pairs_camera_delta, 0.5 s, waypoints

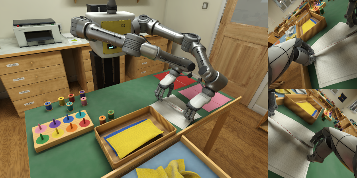R 197 52 977, -3 84 55, -84 27 -47, 52, tips 13 17 134, 25 85 135, 6 85 135, -11 85 132. L 307 150 837, -4 83 55, 84 -27 47, 0, tips 19 -50 132, 24 -66 133, 8 -57 137, -11 -59 131. Base. Camera 1360, 4 -84 -55

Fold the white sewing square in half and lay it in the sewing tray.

R: position x=-6 y=+0 z=-6 grip=-1 thumb thumb_x=+0 thumb_y=+0 thumb_z=+0 index index_x=+0 index_y=-1 index_z=+0 middle middle_x=+0 middle_y=+0 middle_z=+0 ring ring_x=+0 ring_y=+1 ring_z=-1 | L: position x=-1 y=-15 z=-8 rotation rx=+0.0 ry=+0.0 rz=+0.0 thumb thumb_x=+4 thumb_y=-34 thumb_z=-20 index index_x=-2 index_y=+12 index_z=-4 middle middle_x=-3 middle_y=+18 middle_z=-9 ring ring_x=+0 ring_y=+0 ring_z=+0 | base forward=+0 left=+0 turn_left=+0.0
